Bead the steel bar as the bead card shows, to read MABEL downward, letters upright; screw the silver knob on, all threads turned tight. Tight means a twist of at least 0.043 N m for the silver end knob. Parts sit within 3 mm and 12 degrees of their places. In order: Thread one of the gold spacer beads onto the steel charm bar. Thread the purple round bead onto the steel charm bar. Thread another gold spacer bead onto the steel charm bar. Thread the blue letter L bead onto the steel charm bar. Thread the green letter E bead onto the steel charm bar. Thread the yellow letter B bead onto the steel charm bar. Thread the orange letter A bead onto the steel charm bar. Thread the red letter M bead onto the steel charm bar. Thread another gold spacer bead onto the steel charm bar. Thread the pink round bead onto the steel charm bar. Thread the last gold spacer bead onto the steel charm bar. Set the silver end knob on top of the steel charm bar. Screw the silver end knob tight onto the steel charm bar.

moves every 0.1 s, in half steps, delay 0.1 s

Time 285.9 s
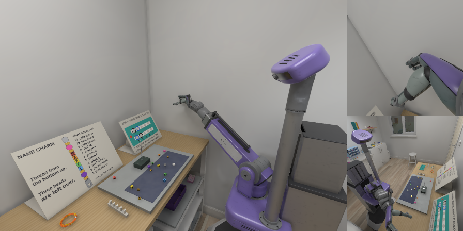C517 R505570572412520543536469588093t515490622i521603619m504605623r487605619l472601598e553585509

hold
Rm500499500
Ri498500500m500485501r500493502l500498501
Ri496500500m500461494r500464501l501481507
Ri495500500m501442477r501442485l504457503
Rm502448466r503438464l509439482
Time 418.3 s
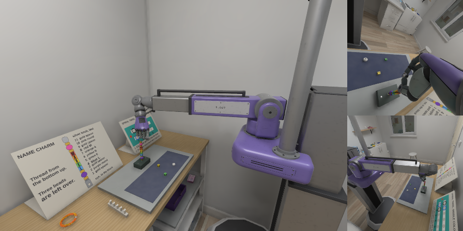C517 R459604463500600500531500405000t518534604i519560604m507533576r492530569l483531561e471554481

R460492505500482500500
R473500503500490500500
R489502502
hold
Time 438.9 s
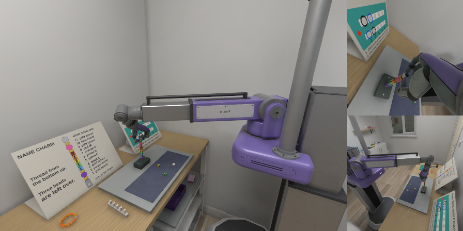C517 R451607464500600500561500579007t518529604i518567605m507534581r492530574l482532565e463556440

R502498505500396500500m499501503r500501504l500501505
R504498506499384502500m500501502l500501505
R502496505501380503500
R503496503501382503500
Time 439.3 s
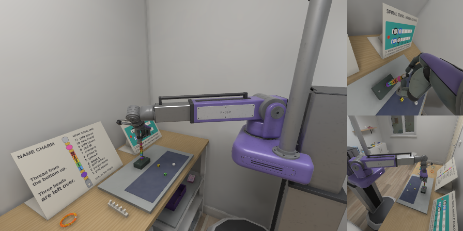C517 R451607465501600499504501600008t518529604i518567605m506536586r492531578l482532569e479556438

R501496503499382502500
R501498504499382502500
R500498506499382504500
R501496504499382504500
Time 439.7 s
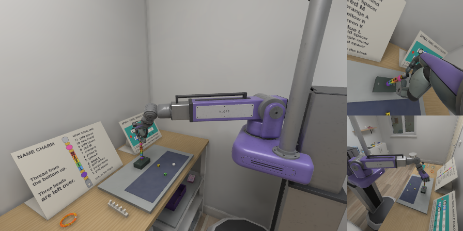C517 R451607465502600500432501573008t518529604i518567605m507536586r492531578l482532570e497555446

R499496504497382503500
R497496503497382503500
R497496503497384503500
R497496503497382503500
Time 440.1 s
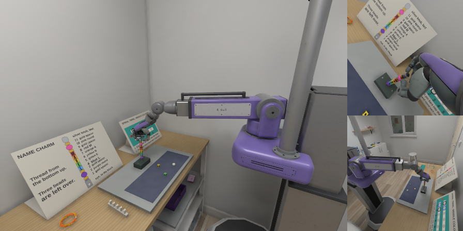C517 R451608465502600501400502505008t518529604i518567605m507536586r492531578l482532570e503556462

R497496501497382501500
R497496501497382501500
R498496499496382501500
R500496500496380499500
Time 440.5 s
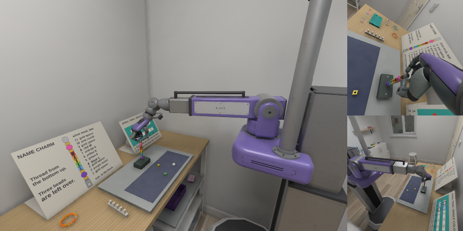C517 R450607465500600502419501442008t518529604i518567605m507536586r492531578l482532570e493556478

R500498500496380499500
R501496498498380499500
R501496498499386497500
R503496499499406497500
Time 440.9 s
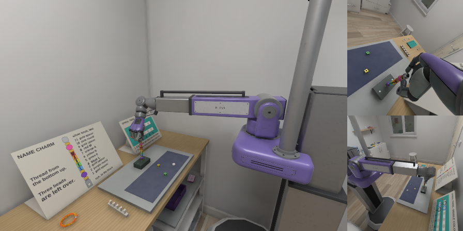C517 R450607465499600501494501400008t518529604i518567605m507536586r492531578l482532570e473556485

R503498499499432497500t500502500i500498500
R503498499499462497500t500505500i501495499
hold
Ri501495499
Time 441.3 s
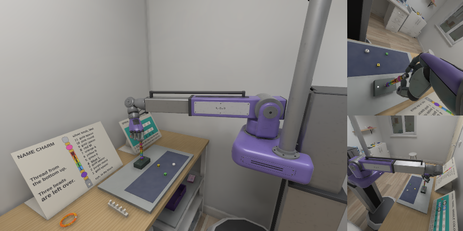C517 R450607464499600500542500409005t518530604i518565605m507536586r492531578l482532570e460556481

Ri500495499
Rt500498500i499500500
Rt500500499i500498499m500500499r500500498
Rt501503498i501497498m500498496r500499496l501499497
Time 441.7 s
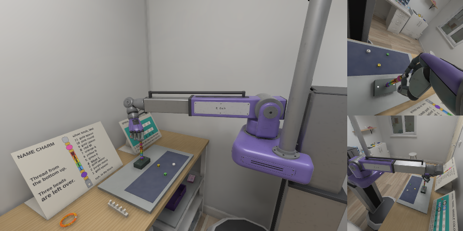C517 R450607464500600500543500410002t518532604i518561604m507536587r492531578l482532570e459556481

Rt500505497i501494497l501499496
Rm500498496r500499496l502499496
Rt500506498i501493497m500498496r500499496l502499496
Rm500498496r500499496l501499496
Rt500504498i501494497m500499496r500499496l501499496
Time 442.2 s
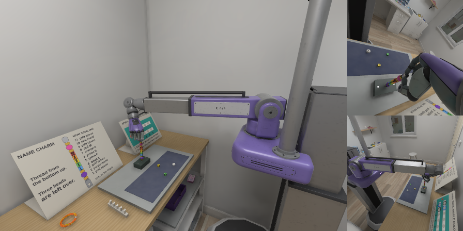C517 R450607464500600500543500410000t518534603i519560604m507534582r492530574l483531565e459556481

Rt500502499i501496498m500499496r500499496l501500496
R503498503500514500500t500501499m500499496r500499496l500500498
R503498503500538500500m500500497l500501500
R503498503500568500500m500501499r500500498
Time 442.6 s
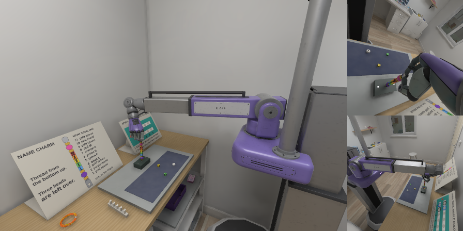C517 R450607464500600500540500409000t518534604i519561604m507532577r492529570l484530560e460556481

R503498503499594502500
R503498503499610502500t500502499i501495498m500501500
R504498506499618502500t500503498i501494497m500500498r499500497l500500499
R505498504499620502500t500504498m500500497l500500498
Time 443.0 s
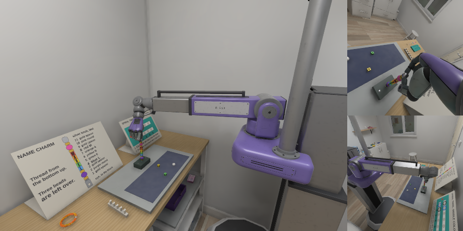C517 R450607465501600500487500401000t518534604i519561604m507533575r492529569l483531560e474556485

R505498504501618503500i501493497m500499496r500500496
R505498504501618503500t501505497i501493496l501500498
R506498502501618503500m500500498r500500497
R506498502501620503500m500500498r500500497
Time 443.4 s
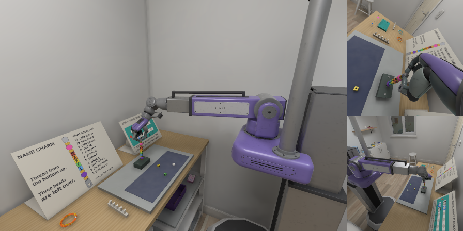C517 R450607466501600500421501439000t518534604i519560604m507532572r492529566l483531558e493556478

R506498500501620503500
R506498500503618503500
R505498498503618503500
R503498497504618501500
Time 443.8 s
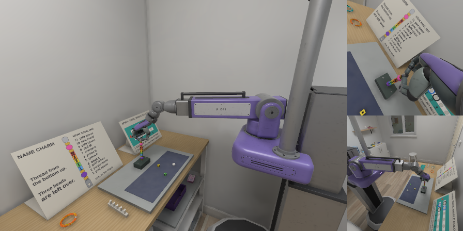C517 R451607466501600499401502513000t518535604i519560604m507532570r492529564l483531557e503556462

R503498499502618501500
R503498499502620501500
R503498499504620499500
R501498496504620499500
